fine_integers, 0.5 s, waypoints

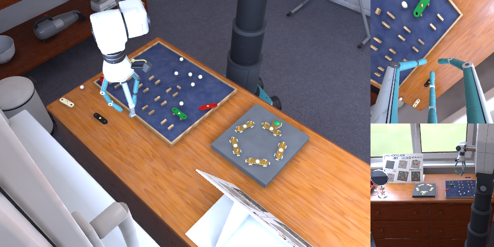R 293 -628 70, 1 1 -100, 54 -84 0, 36, tips 0 -24 200, 21 12 200, -21 12 200. Base. Camera 998 -736 837, -58 24 -78, 42 91 -3
29267,-62821,6988,-30108,-8741,-129,3599,0,-2426,19984,2134,1243,19974,-2092,1226,19967,0,0,0

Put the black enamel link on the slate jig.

23466,-71960,3958,-30693,-6646,-17,3576,0,-2431,19981,2065,1171,19966,-2136,1267,19960,-15,-3,-1
